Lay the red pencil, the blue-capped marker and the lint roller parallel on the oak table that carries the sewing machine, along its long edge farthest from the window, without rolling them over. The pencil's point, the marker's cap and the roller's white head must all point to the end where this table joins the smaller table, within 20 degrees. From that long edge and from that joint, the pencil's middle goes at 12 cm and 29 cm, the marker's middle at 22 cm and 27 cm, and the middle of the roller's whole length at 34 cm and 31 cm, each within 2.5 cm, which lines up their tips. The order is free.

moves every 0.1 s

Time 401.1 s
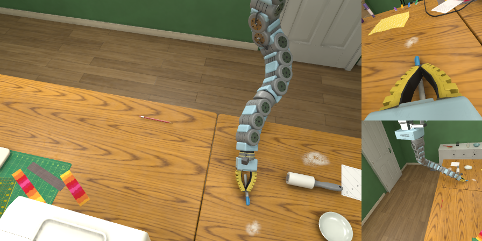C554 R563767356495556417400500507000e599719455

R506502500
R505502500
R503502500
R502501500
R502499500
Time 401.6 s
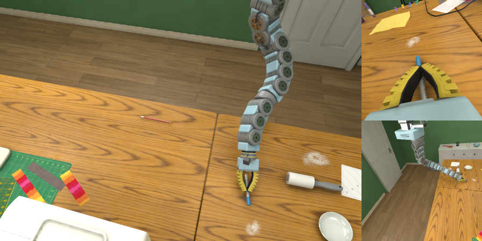C554 R564766356495556417400500507000e600719455

R502493503e503499503
R501485508
R501479514
R501475519
R502483515
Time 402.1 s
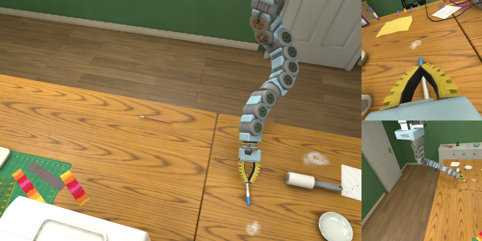C554 R565756363495556417400500507000e606714458

R500494507
hold
hold
R500499500500500500536
hold
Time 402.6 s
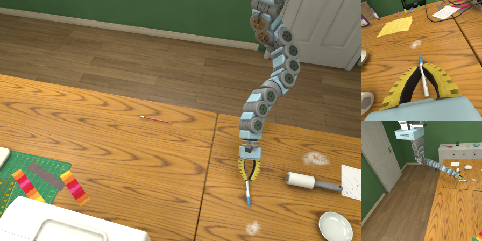C554 R565756363495556418400500506013e607713459

hold
hold
hold
hold
R500503498
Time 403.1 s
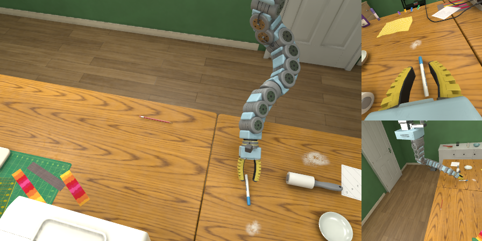C554 R565756363495556418400500506037e607713459

R502512491
R504521485500499500500
R504525484
R502524488
R502519493
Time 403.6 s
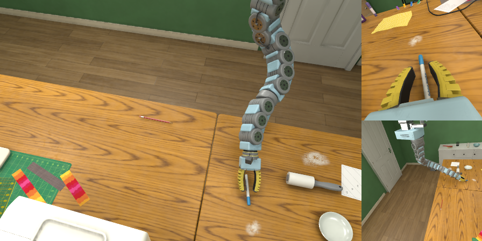C554 R567767356495556417400500506037e602718456

R500512496
R500506499
hold
hold
R500501500500500500490
R500501500500500500490
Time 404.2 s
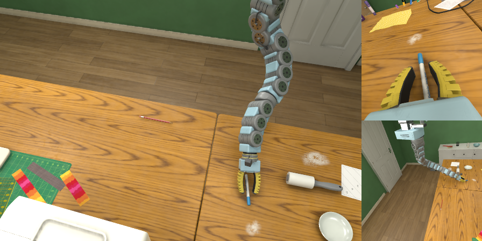C554 R567769355495556417400500506036e600720456

R500501500500499500464
hold
hold
hold
hold
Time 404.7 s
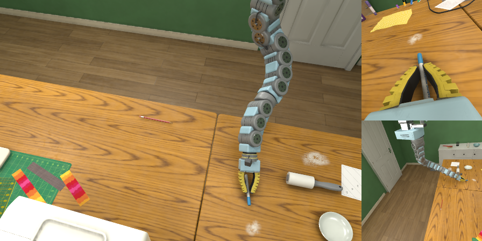C554 R567769356496556417400500505007e600720456

R500500500
hold
hold
hold
hold
R499489500
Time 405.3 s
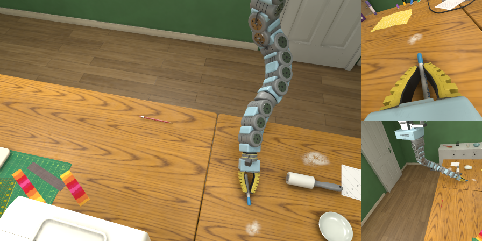C554 R567768356496556417400500505007e600720456

R499478499
R500470498
R500467499
R499470500e506487499
R500476500e502495501
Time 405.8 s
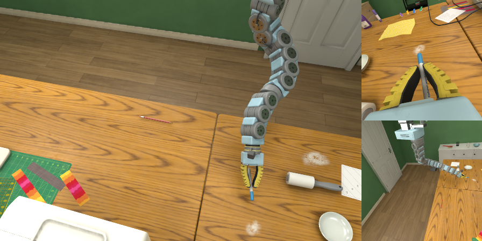C554 R566752356496556417400500505007e604711454

R500485500e501498501
R501495499
hold
hold
hold
B501497501
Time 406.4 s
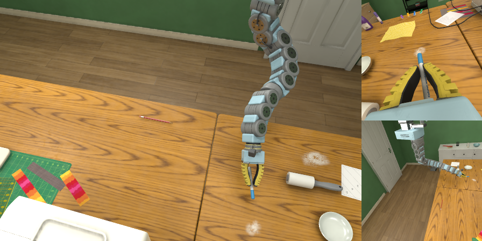C554 R566750356496556417400500505007e604711454

B502493504
B504487507
B506481509
B508476511
B509471514
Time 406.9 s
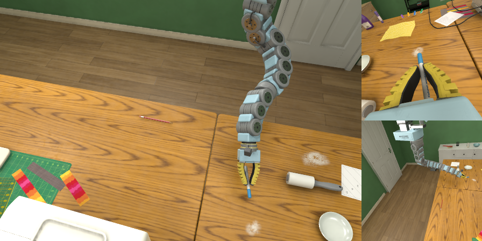C554 R562750357499556417400500502007e598711456

B509466517
B510461519
B512457521
B512452523
B511448525
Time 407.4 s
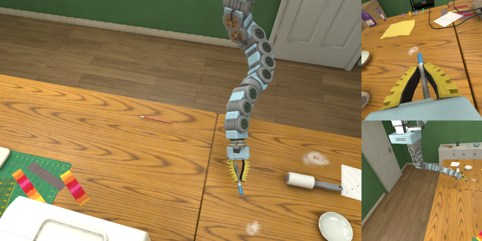C554 R553750361505556417400500494007e582711462

B512444526
B512440528
B510437529
B509434530
B508432531
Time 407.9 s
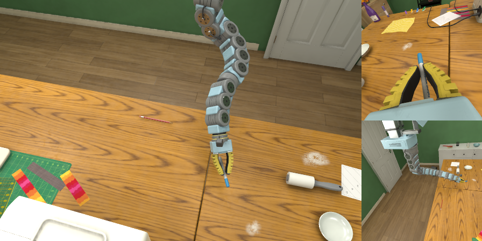C554 R539750368515556419402500482007e557711472

B507430532
B505429533
B503428533
B502428533
B500429532
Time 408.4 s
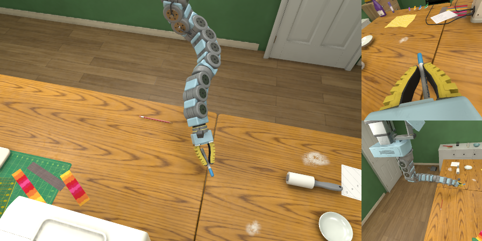C554 R523750379525556421405500470007e528711484

B498429532
B496431531
B494433531
B493436530
B492439528
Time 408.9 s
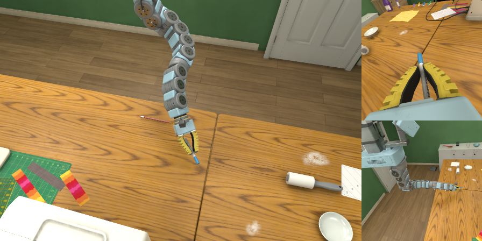C554 R507750393534556425409500459007e499711497

B491442527
B491446525
B491450523
B490455522
B490460520
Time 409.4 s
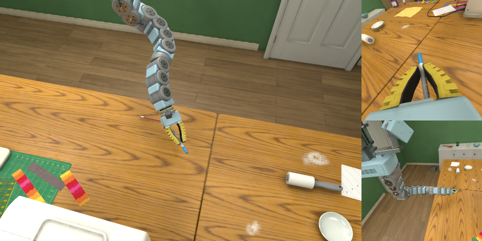C554 R495750405541556428413500451007e477711507

B491464517
B492469515
B493475513
B494480510
B495485507
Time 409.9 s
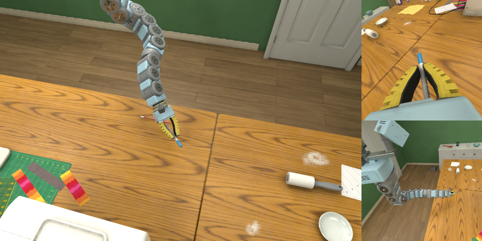C554 R489750412544556430416500446007e464711514

B497490504
B499496502
hold
hold
hold
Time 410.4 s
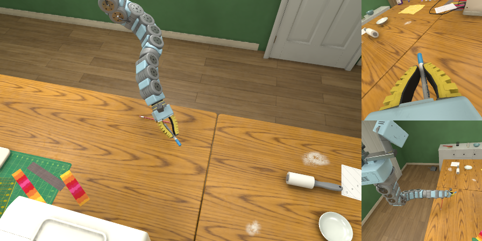C554 R488750413545556430416500446007e462711515

hold
R494501502500495500500
R488502504500488500500
R481503506500483500500
R479503507500480500500
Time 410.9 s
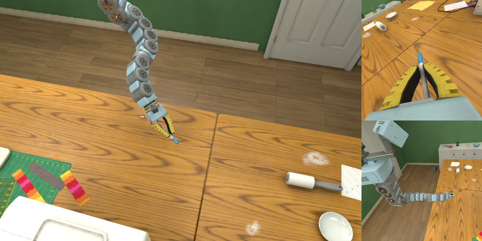C554 R482751415557556440427500431007e455715512

R478503508500479500500
R478503509501478500500
R478504510501477500500
R478504510501477500500
R479506509501479500500
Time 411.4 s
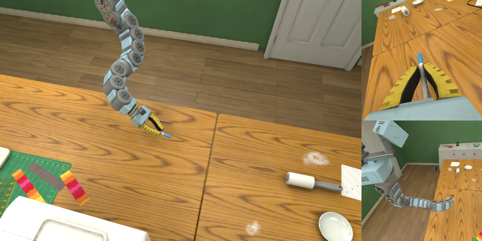C554 R471753420576556467460500408007e435720499

R481508507500481500500
R485516507501485500500
R490522505501490500500
R494526501
R498527501
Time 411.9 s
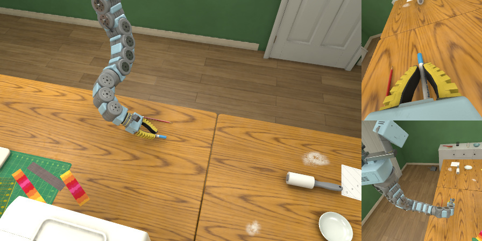C554 R466764422581556482478500402007e422723490

R500521502
R500514501
hold
R500502500
hold
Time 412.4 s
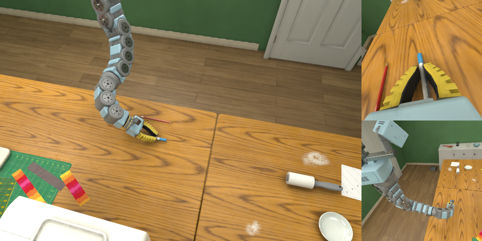C554 R466769422581556482478500402007e421725490

R500500500
R500500500500500500540
R500500500500500500540
R500500500500500500540
R500500500500500500539
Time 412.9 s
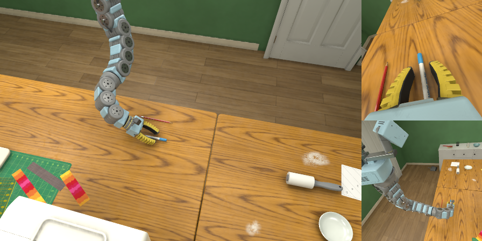C554 R466769422581556482478500402050e421725490

R500500500
hold
R499498500
R498489500
R497479500
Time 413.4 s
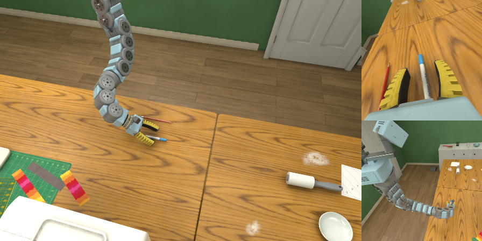C554 R465765422580556482478500403060e421725490

R496470500
R498467501
R503468493500499500500e502487490
R510474484501499502500e502486482
R520483472501500504500
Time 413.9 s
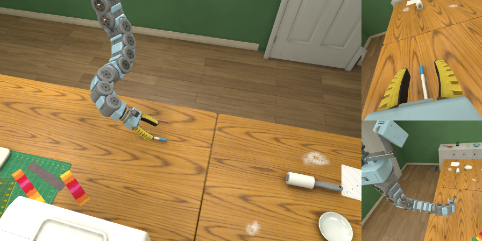C554 R467750418579559482478500402060e423718487

R530490465501500504500
R534494461501500505500
R534495461501500506500
R531496466501501505500
R524496474500501504500
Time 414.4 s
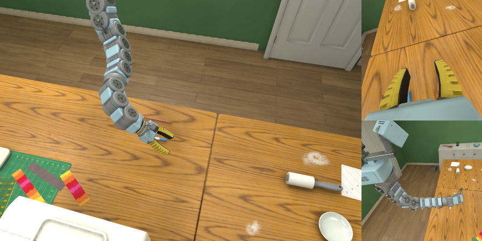C554 R485747398573566484479501402060e428706466

R513498487
R505499496
hold
hold
hold
hold
